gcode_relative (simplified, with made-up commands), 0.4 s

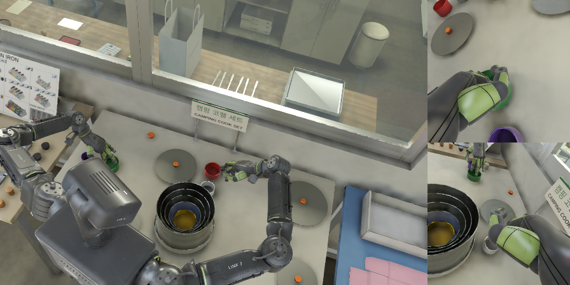R 521 -166 253, -25 7 -97, 25 97 0, 3, tips 53 88 73, 21 83 125, 4 128 120, -13 80 122, -35 119 90. L 377 447 57, -21 14 -97, -42 88 22, 13, tips 53 -88 73, 21 -93 126, 4 -140 114, -12 -94 121, -36 -121 88. Base. Camera -200 -408 1441, 56 27 -78, 55 -83 9

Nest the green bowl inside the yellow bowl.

T1 G91 G1 X0.0 Y0.0 Z0.0 A0.0 B0.0 C0.0 S2.8
T2 G91 G1 X1.0 Y-1.1 Z-14.2 A0.0 B0.0 C0.0 S13.1
